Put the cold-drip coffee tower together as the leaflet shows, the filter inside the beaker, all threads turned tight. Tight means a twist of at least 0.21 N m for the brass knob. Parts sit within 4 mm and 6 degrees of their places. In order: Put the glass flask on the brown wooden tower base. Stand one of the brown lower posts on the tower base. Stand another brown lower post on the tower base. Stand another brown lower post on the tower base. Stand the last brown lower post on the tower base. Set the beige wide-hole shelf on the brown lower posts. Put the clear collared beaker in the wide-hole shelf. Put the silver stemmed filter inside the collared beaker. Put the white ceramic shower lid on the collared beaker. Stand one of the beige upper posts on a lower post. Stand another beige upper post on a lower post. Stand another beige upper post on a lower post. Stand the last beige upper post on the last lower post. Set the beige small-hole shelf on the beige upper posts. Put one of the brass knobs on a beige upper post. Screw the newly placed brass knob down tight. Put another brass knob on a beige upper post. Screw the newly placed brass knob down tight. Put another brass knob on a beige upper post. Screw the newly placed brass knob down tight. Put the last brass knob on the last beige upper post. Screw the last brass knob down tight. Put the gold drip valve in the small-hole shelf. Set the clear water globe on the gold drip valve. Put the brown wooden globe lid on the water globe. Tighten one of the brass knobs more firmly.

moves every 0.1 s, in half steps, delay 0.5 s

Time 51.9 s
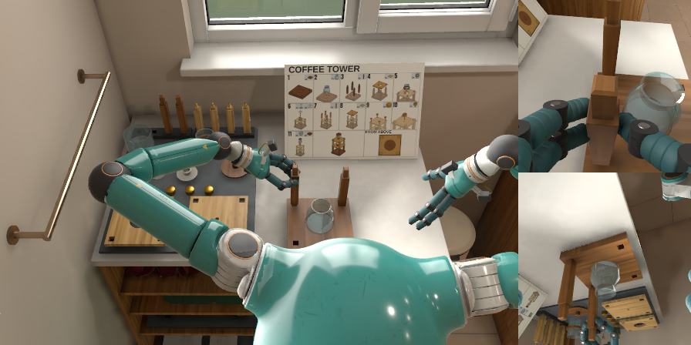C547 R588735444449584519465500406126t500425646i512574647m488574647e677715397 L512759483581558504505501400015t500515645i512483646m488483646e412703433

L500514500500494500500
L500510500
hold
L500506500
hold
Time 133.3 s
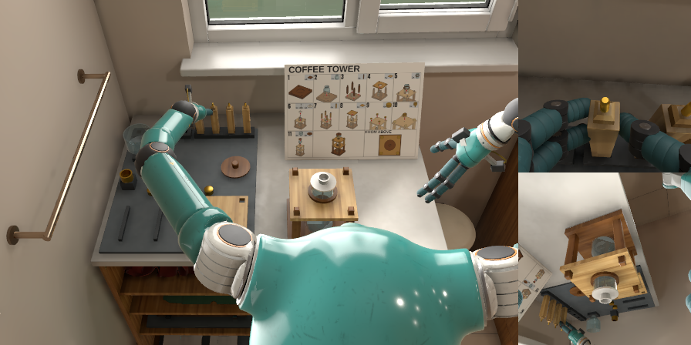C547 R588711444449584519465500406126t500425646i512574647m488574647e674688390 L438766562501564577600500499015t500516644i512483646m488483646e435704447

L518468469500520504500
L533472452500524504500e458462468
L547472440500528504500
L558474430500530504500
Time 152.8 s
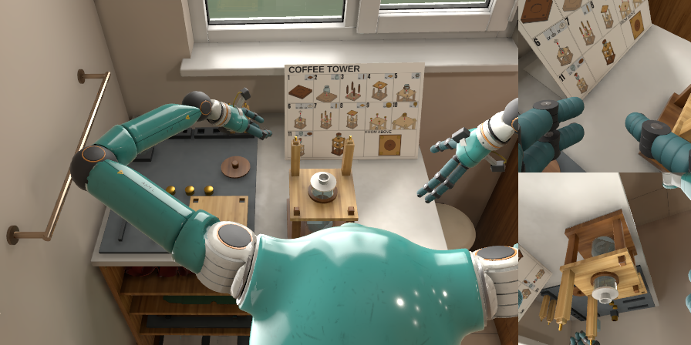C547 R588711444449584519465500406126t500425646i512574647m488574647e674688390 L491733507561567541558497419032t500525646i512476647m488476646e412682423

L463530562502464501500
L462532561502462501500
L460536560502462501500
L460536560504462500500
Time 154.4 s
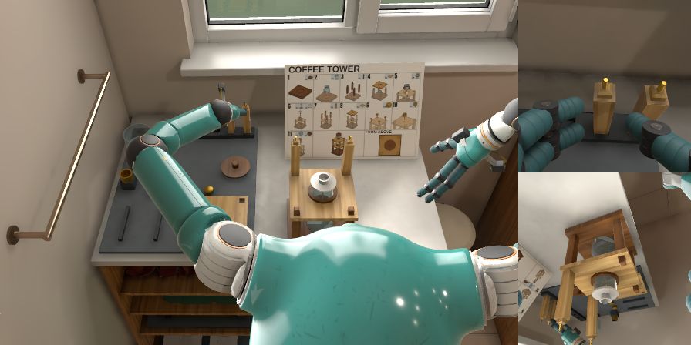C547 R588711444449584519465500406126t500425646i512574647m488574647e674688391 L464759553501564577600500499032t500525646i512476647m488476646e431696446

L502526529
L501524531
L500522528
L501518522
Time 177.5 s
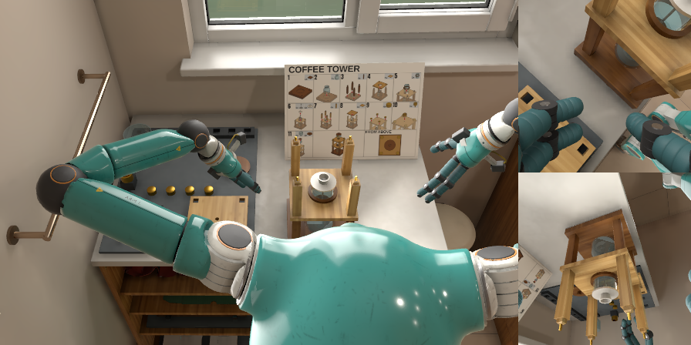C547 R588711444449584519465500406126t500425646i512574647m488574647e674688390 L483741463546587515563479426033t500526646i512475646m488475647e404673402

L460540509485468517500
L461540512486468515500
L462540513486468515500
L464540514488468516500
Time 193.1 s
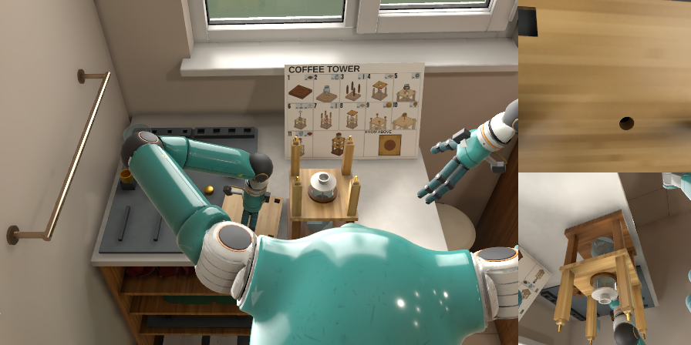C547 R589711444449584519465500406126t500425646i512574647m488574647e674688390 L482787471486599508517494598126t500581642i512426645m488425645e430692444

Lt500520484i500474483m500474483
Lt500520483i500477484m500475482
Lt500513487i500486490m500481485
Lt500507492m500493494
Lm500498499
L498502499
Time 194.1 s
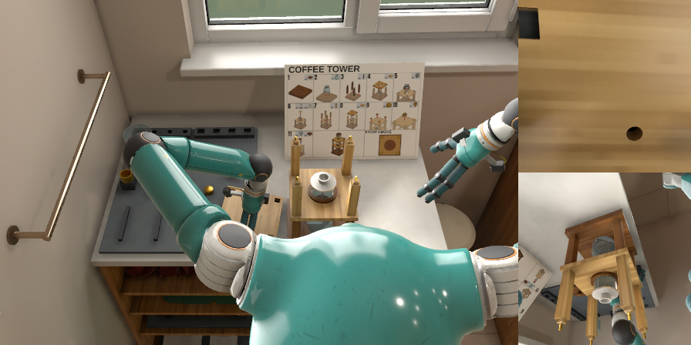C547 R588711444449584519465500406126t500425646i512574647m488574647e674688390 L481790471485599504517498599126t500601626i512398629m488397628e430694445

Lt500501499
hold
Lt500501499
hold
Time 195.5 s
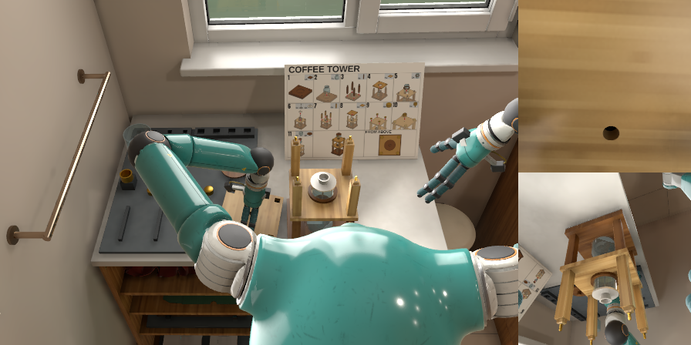C547 R588711444449584519465500406126t500425646i512574647m488574647e674688390 L482790475484599501516501599126t500601626i512398629m488400630e433694446

Lt500488509i500512508m500512508
Lt500497502i500501501m500502501
Lt500487507i500508505m500509505
Lt500477511i500517508m500518508
Lt500473512i500520510m500521510
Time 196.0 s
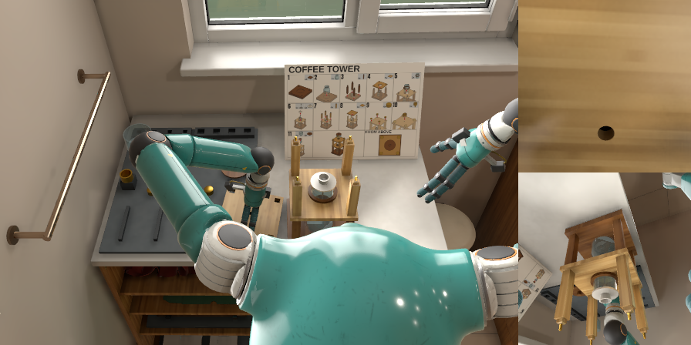C547 R588711444449584519465500406126t500425646i512574647m488574647e674688390 L482790476485599501516501599126t500598629i512403632m488404633e433695447

Lt500473512i500521510m500522510
Lt500472512m500523510
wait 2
L499500502
L499498502
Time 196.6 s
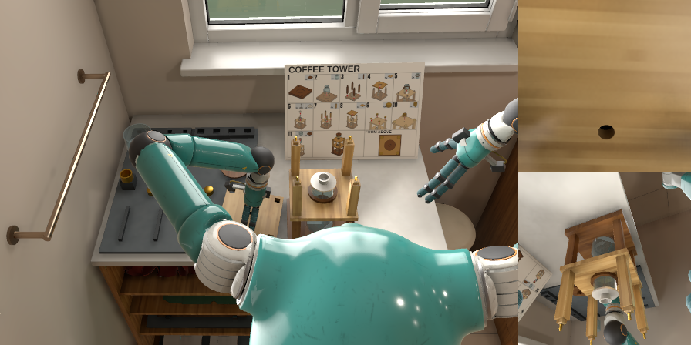C547 R588711444449584519465500406126t500425646i512574647m488574647e674688390 L482790476485599502516501599126t500592633i512408635m488409635e433695447

L499494502e502490501
L500492500
hold
Lt500472511i500521508m500521509
Lt500476509i500518506m500518507
hold
L494514499t500471510i500522509m500522509
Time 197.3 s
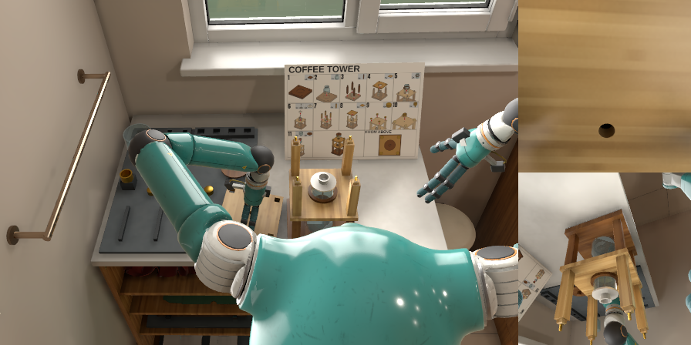C547 R588711444449584519465500406126t500425646i512574647m488574647e674688390 L482789476485599502516501599126t500592634i512409636m488410636e433694447

L497506498492498502500t500480508i500514507m500515507
L500498500t500491505i500505504m500505504
L501502505t500511495i500488495m500488495
L502504508t500504500i500497500m500496500
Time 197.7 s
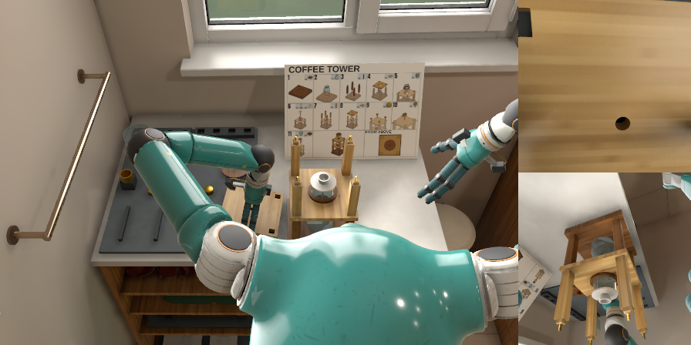C547 R589711444449584519465500406126t500425646i512574647m488574647e674688390 L483787476485599504517498599126t500579641i512422642m488423642e433692446

L501504510t500512494i500490495m500489495
L500502507t500517488i500486491m500486491
L500502504t500528476i500476484m500477485
Lt500522480
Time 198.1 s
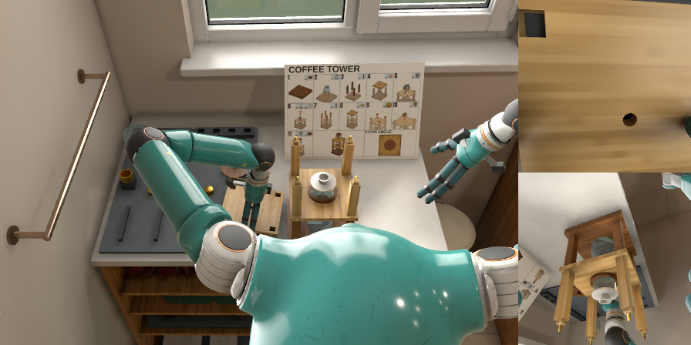C547 R588712444449584519465500406126t500425646i512574647m488574647e674688390 L483785476485599503516499599126t500573645i512427646m488427646e433691446

Lt500509492i500489492
Lt500499500
hold
Lm500500499
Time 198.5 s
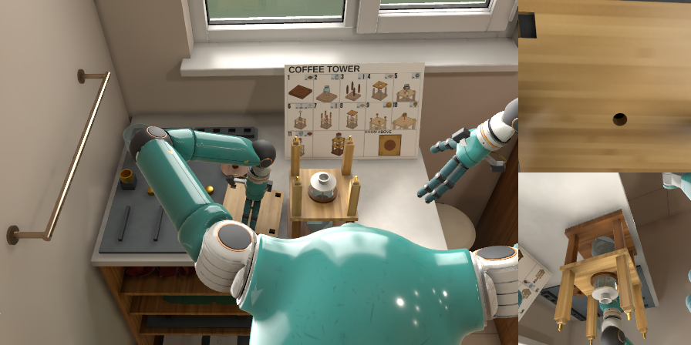C547 R588711444449584519465500406126t500425646i512574647m488574647e674688390 L483786478485599501516501599126t500590636i512413639m488413639e434692447

hold
hold
L500512512500498500500m500499499
L499522521498496499500
L498526515
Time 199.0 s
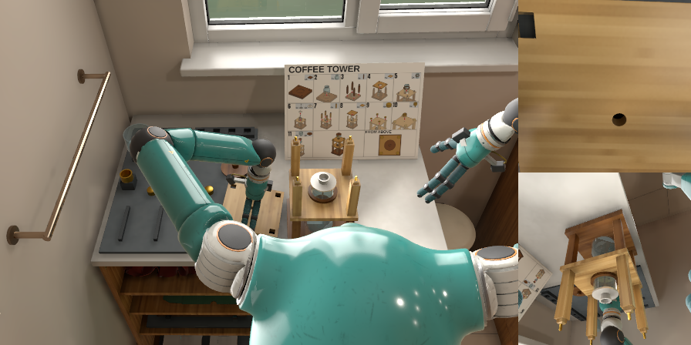C547 R588711444449584519465500406126t500425646i512574647m488574647e674688390 L483786478485599501516502599126t500601626i512398629m488398629e434692447

L497524505
L498516499
hold
hold
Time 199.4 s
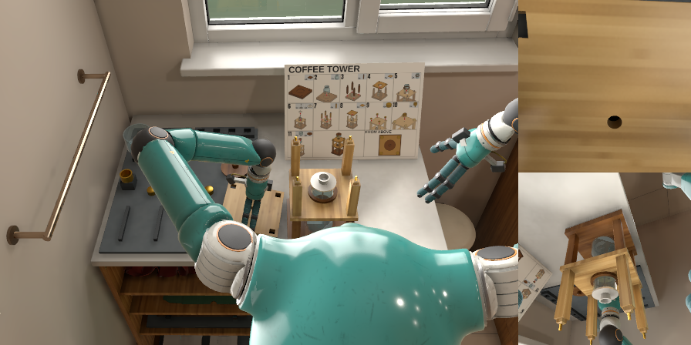C547 R588711444449584519465500406126t500425646i512574647m488574647e674688390 L483787479484599501515502599126t500601626i512398629m488398629e435693448

Lt500496504i500505503m500505503
Lt500488511i500513509m500513509
Li500513508m500513508
Lt500488510i500512508m500512508
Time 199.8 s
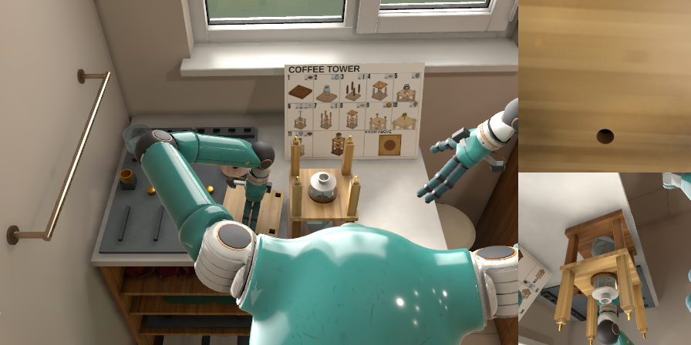C547 R588711444449584519465500406126t500425646i512574647m488574647e674688390 L483791481485599500514502599126t500601626i512398629m488398629e436696448

Lt500496503i500501501m500501501
L499504502500500500500t500486507i500508505m500508505
L498504499t500475511i500518509m500517509
Lt500473512i500522511m500521511
Lt500474512i500522511m500522511
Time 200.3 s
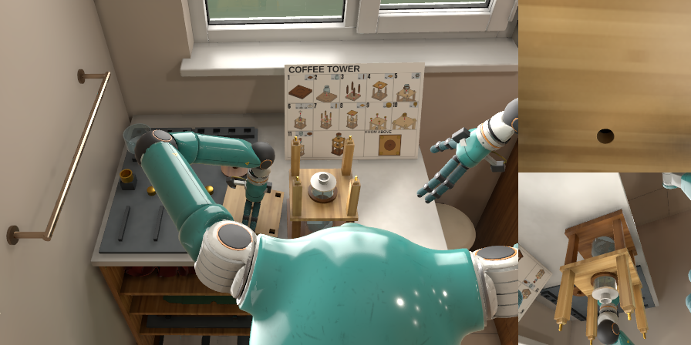C547 R588711444449584519465500406126t500425646i512574647m488574647e674688390 L483791480485599500514502599126t500595632i512405634m488405634e436696448

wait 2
L498502499
L498498499
L498496499
L500496500
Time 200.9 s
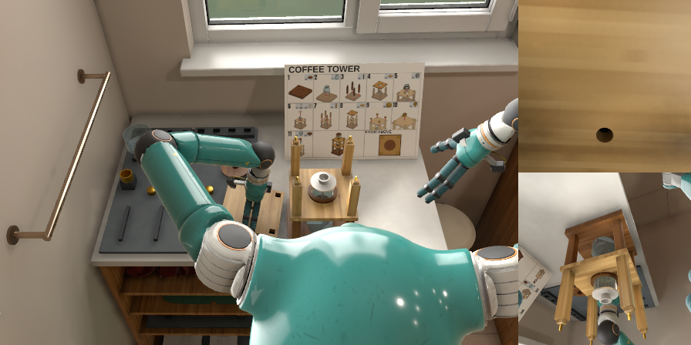C547 R588711444449584519465500406126t500425646i512574647m488574647e674688390 L483791481485599500514502599126t500593633i512407634m488407634e436696448

hold
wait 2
L499500490502498501500
L497500477501496503500
L495502469501496503500
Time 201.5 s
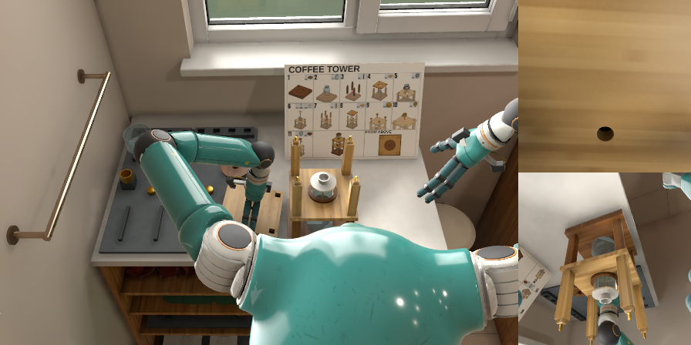C547 R588711444449584519465500406126t500425646i512574647m488574647e674688390 L483790480485599500514502599126t500592634i512407634m488407635e435695448

L495502469501496503500
L492502470499494502500
L491502472499494502500
L489502475500494504500
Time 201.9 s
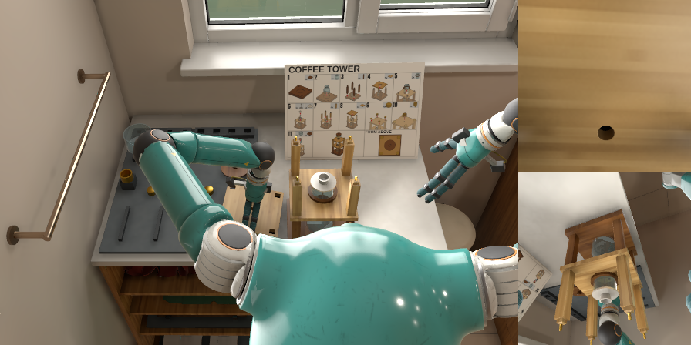C547 R588711444449584519465500406126t500425646i512574647m488574647e674688390 L483790479485599501513501599126t500593634i512408635m488408635e435695448

L486500480500492504500
L481500489500492504500
L478500494500492504500e493490496
L476498497499494502500
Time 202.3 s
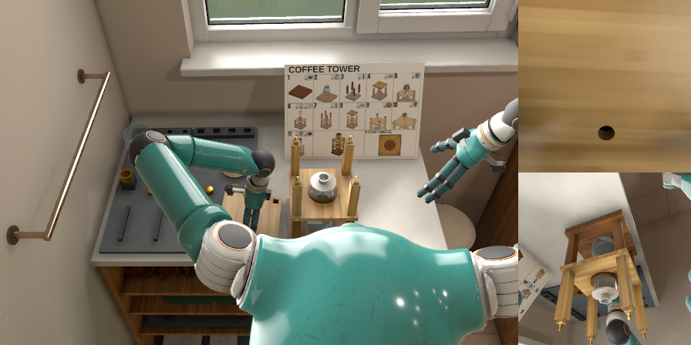C547 R588711444449584519465500406126t500425646i512574647m488574647e674688390 L481790473483599502509500600126t500593634i512408635m488408635e433694446

L474498501499494502500
L481498501
hold
hold
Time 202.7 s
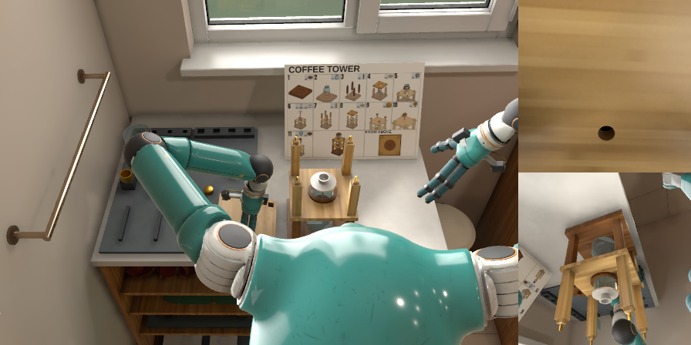C547 R589711444449584519465500406126t500425646i512574647m488574647e674688390 L478790469480598502505499600126t500593633i512408635m488408635e431694445

hold
L488502500499500497500
L481500501499500495500t500475511i500521510
L481500501499498495500
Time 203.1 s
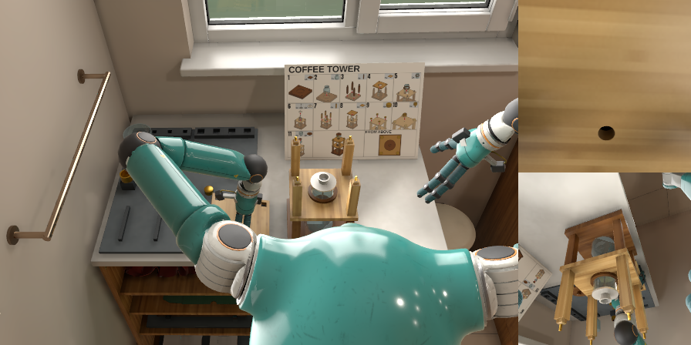C547 R588711444449584519465500406126t500425646i512574647m488574647e674688390 L474789469479598502502498600126t500593633i512408635m488408635e429692443

L488502500498498492500
L491502499499500490500
L493502500499500490500
L492502502499500490500
L492502502499500490500
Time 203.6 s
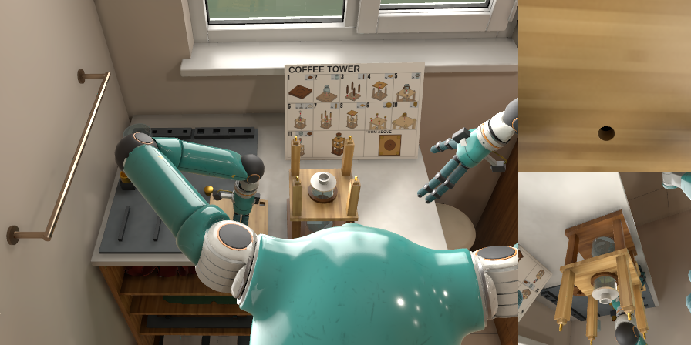C547 R589711444449584519465500406126t500425646i512574647m488574647e674688390 L473789469481598503502498600126t500593633i512408635m488408635e426692442

L490502501500500493500
L492502502501500491500
L487502502499500490500
L483502502500500493500
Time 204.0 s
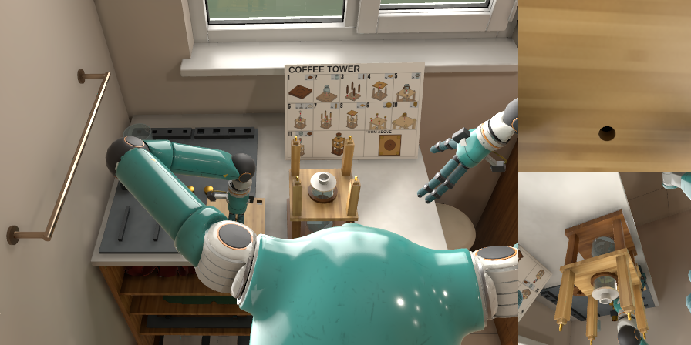C547 R589711444449584519465500406126t500425646i512574647m488574647e674688390 L471789469487599502501498600126t500593633i512409635m488408635e423691438

L478502501500500493500
L477502500
L474502501500500496500
L474502501500500496500
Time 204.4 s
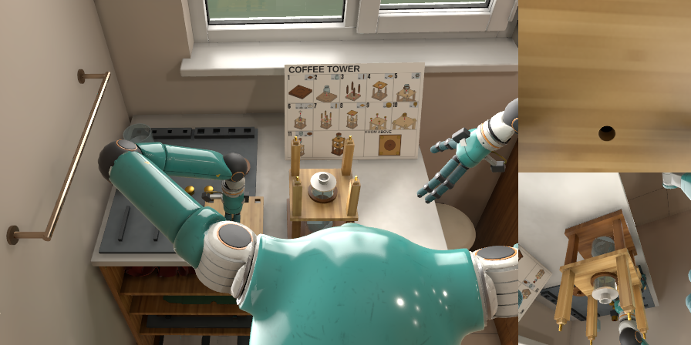C547 R589711444449584519465500406126t500425646i512574647m488574647e674688390 L470789469494600502502498600126t500593633i512409635m488408635e420690435

L473502503500498496500
L476504502
L483504502
hold
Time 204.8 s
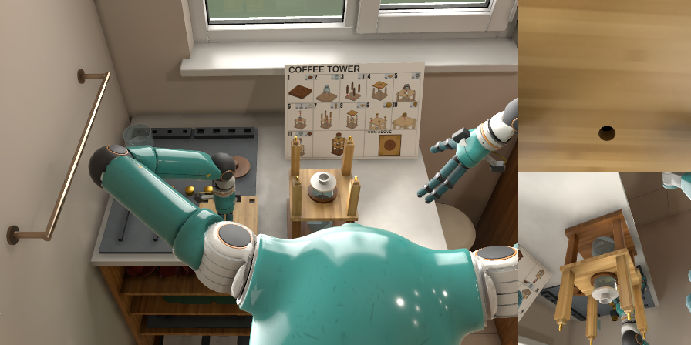C547 R588711444449584519465500406126t500425646i512574647m488574647e674688390 L465789469498600502501498600126t500593633i512409635m488408635e416689431

hold
L497502501t500481510i500515508m500514508
L497498501t500494504i500505503m500505503
L500480500t500501499i500499499m500499499
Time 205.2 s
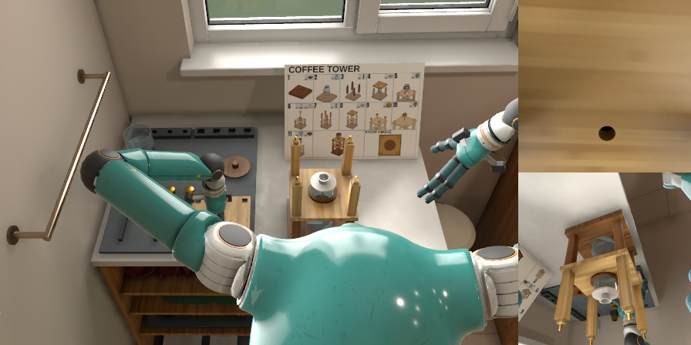C547 R589711444449584519465500406126t500425646i512574647m488574647e674688390 L460789469501600502501498600126t500593633i512408635m488408635e413689427

L502462501500502500500t500502498i500498498m500498498
L502462501500508500500t500504496i500495497m500495497
L502472501500518500500t500507494i500489494m500489493
L499482502500526500500t500506495i500490494
L500486500500534500500e501488498
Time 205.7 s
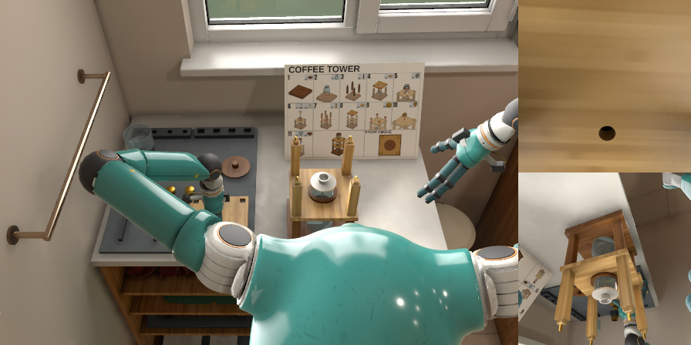C547 R588711444449584519465500406126t500425646i512574647m488574647e674688390 L459789469501600502500498600126t500594633i512408635m488408635e413688426

L500488500500538500500t500502498
L500488500500538500500
L500490500500538500500t500501499m500499500
L500490500500536500500
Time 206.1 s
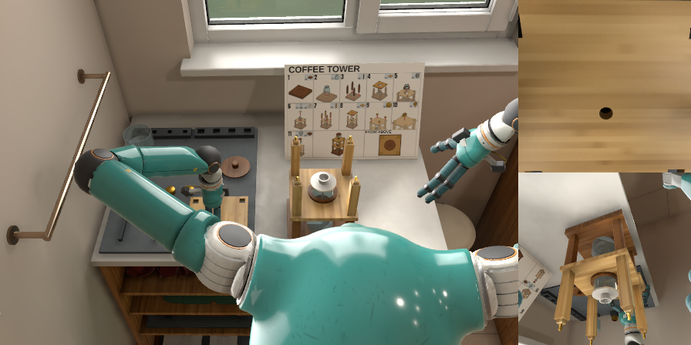C547 R588711444449584519465500406126t500425646i512574647m488574647e674688390 L459781469501600502507498600126t500597629i512403632m488403632e412685424

L500492500500536500500
L500494500500534500500
L499496502500528500500m500501500
L499498502500524500500
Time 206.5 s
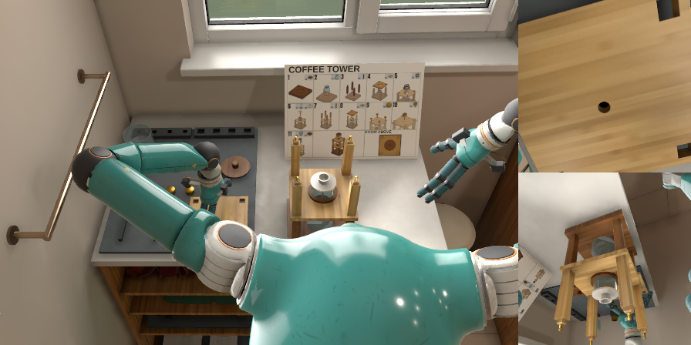C547 R588711444449584519465500406126t500425646i512574647m488574647e674688390 L459779469502600502533498594126t500601626i512398628m488398629e411683423

L500498500502520501500
L500498500502516501500
L500498500500514500500
L500500500500514500500
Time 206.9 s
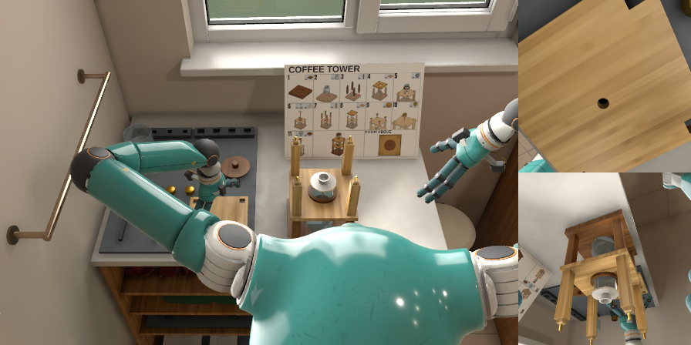C547 R588711444449584519465500406126t500425646i512574647m488574647e674688390 L459777469502600501558498582126t500601626i512398628m488397629e411683423

L500500500500516500500
L500500500500516500500
L500500500500514500500
L500500500500514500500
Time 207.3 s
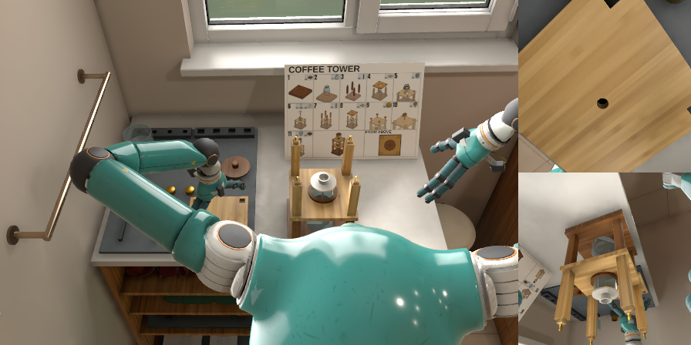C547 R588711444449584519465500406126t500425646i512574647m488574647e674688390 L459776469502600501570498572126t500601626i512398628m488398629e411683422

L500500500500516500500
L500500500500516500500
L500500500500514500500e503494502
L500500500500514500500
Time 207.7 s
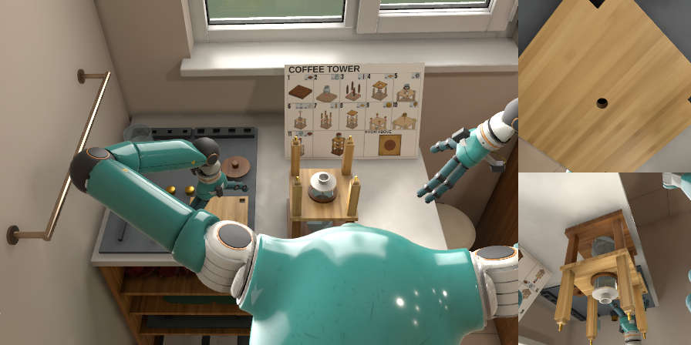C547 R588711444449584519465500406126t500425646i512574647m488574647e674688390 L459776469502600501578498563126t500601626i512398628m488398629e411683422

L500500500500516500500
L499504497500516500500
L500500500500514500500
L500498500500514500500
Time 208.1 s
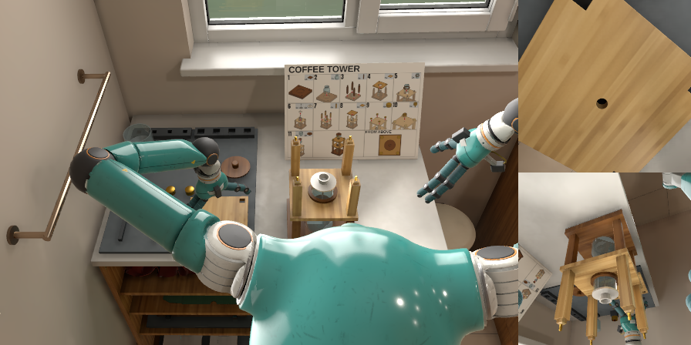C547 R588711444449584519465500406126t500425646i512574647m488574647e674688390 L459776469502600501585498553126t500601626i512398628m488398629e411683422

L500500500500516500500
L500500500500516500500
L500500500500516500500
L500500500502514501500
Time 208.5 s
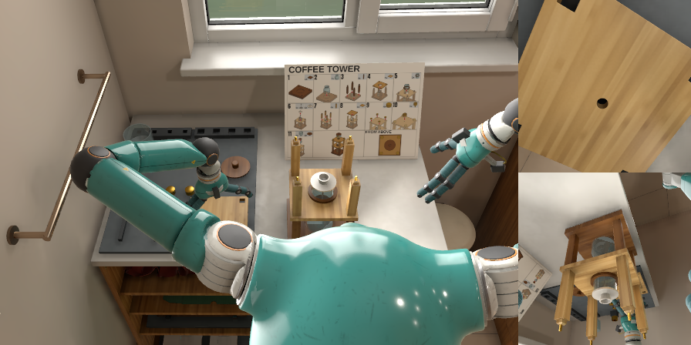C547 R588711444449584519465500406126t500425646i512574647m488574647e674688390 L459776469502600501590498543126t500601626i512398628m488398629e411682423

L500500500502514501500
L499498502500516500500
L499498502500516500500
L500498500500516500500
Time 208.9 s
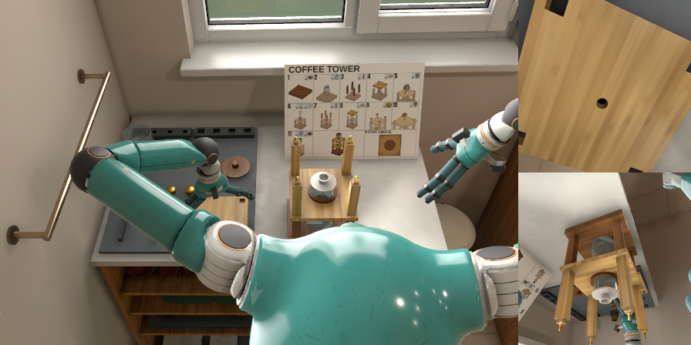C547 R588711444449584519465500406126t500425646i512574647m488574647e674688390 L459776469502600500595498532126t500601626i512398628m488398629e411682423

L500498500500518500500
L500496500500520500500
L500496500500520500500
L500496500500516500500
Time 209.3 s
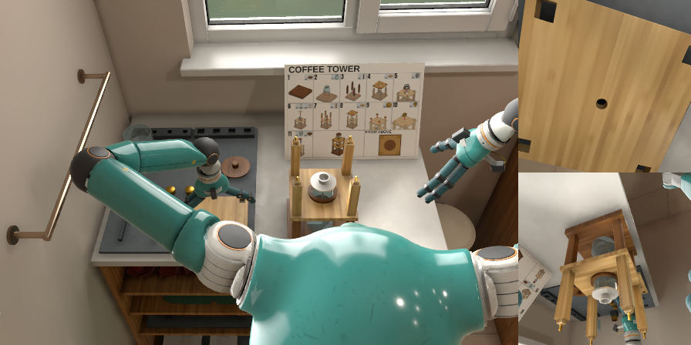C547 R588711444449584519465500406126t500425646i512574647m488574647e674688390 L459776469502600501598498521126t500601626i512398628m488398629e411682423

L500498500500510500500
hold
hold
L498520499
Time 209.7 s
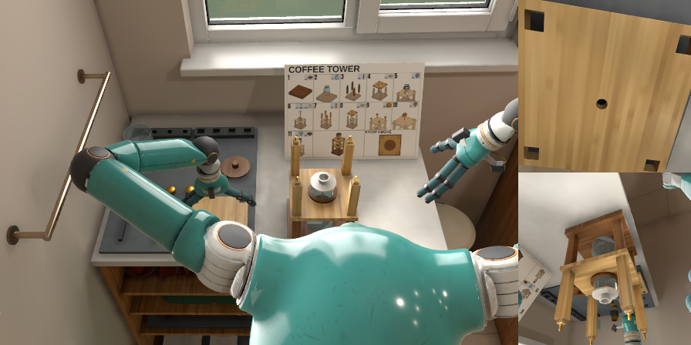C547 R588711444449584519465500406126t500425646i512574647m488574647e674688390 L459775469502600500600498508126t500601626i512398628m488398629e411682422

L497540501499500502500
L497550501e509516519
L500548500502500501500
L500542500
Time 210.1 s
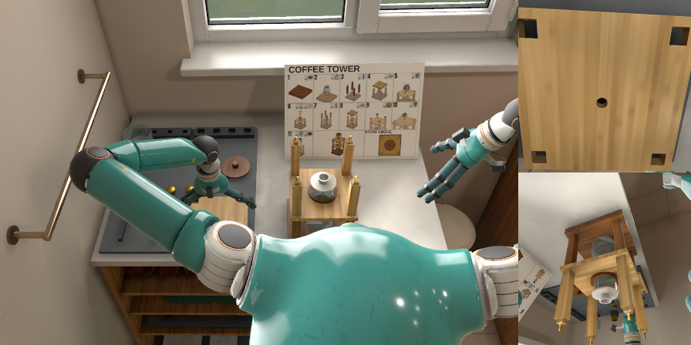C547 R588711444449584519465500406126t500425646i512574647m488574647e674688390 L459775469502600500600498499126t500601626i512398628m488398629e411682422

L500536500
L500522500
hold
L500500500
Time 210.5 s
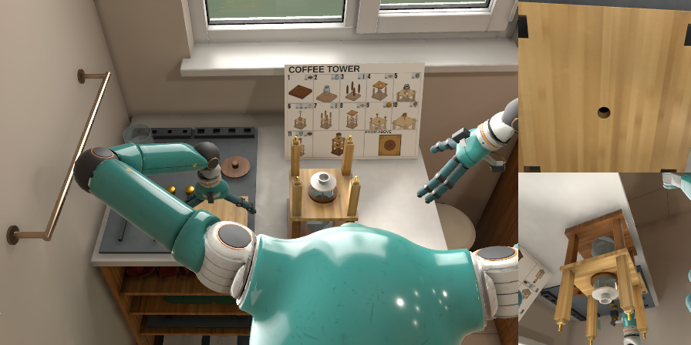C547 R588711444449584519465500406126t500425646i512574647m488574647e674688390 L459782469501600499600499499126t500601626i512398628m488398629e412685425

Lt500496504i500505503m500505503
Lt500488511i500514509m500513509
Lm500513508
Lt500488510i500512508m500507505
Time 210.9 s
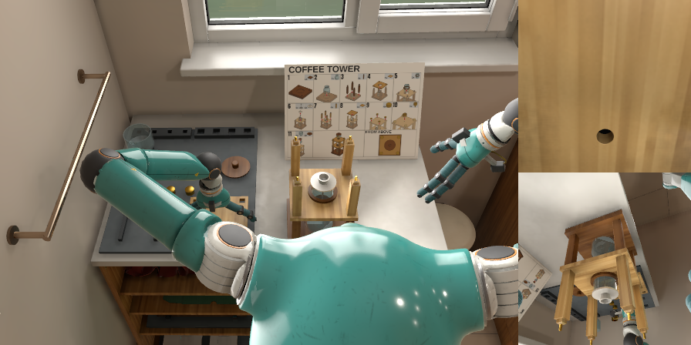C547 R588711444449584519465500406126t500425646i512574647m488574647e674688390 L459789469501600500600499499126t500601626i512398628m488398629e413688427

Lt500495503i500501501m500501501
Lt500485507i500509505m500509505
Lt500475511i500518510m500519510
Lt500473512i500522511m500521511
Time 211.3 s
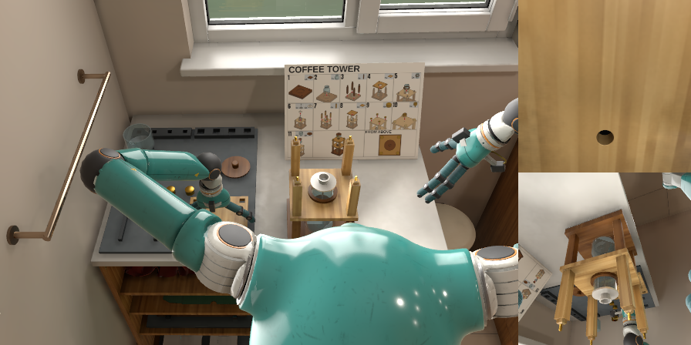C547 R588711444449584519465500406126t500425646i512574647m488574647e674688390 L459789469501600500600499499126t500596632i512405633m488405633e413688427

Lt500473512i500522511m500521511
Lt500474512
hold
hold
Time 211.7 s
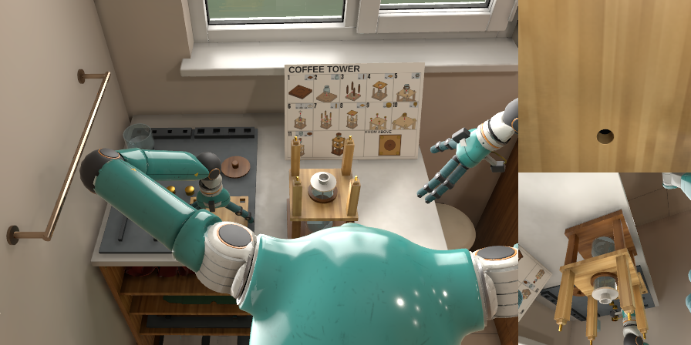C547 R588711444449584519465500406126t500425646i512574647m488574647e674688390 L459789469501600500600499499126t500593633i512406634m488406634e413688427

L498500499
L498498499
L500496500
L500494500
hold
L502496501
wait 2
L500496500
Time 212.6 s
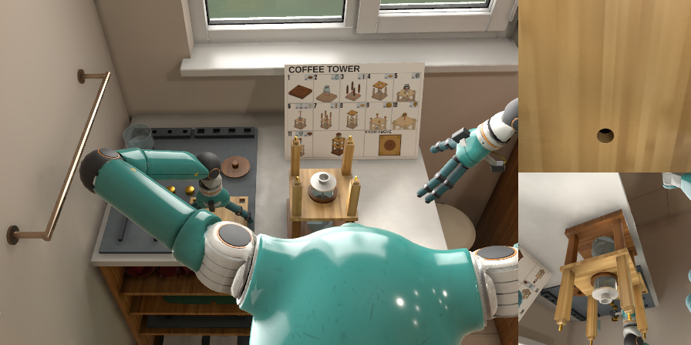C547 R588711444449584519465500406126t500425646i512574647m488574647e674688390 L458789469501600500600499499126t500593634i512407634m488407635e413688427

L500494500
L500492500
L500492500
L500492500
